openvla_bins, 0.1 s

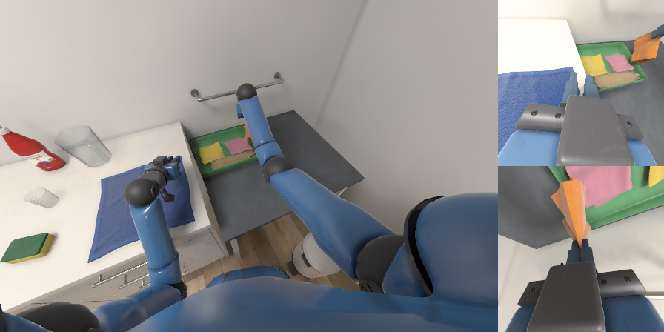R -5 -239 845, 2 14 99, -99 10 0, 6. L -286 -23 637, -3 -41 91, 100 -3 2, 16. Base. Head -10 52. Camera 1488, 0 -61 -79

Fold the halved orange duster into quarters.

126 130 132 129 129 128 19 128 128 128 128 128 128 43 128 128 128 128 128
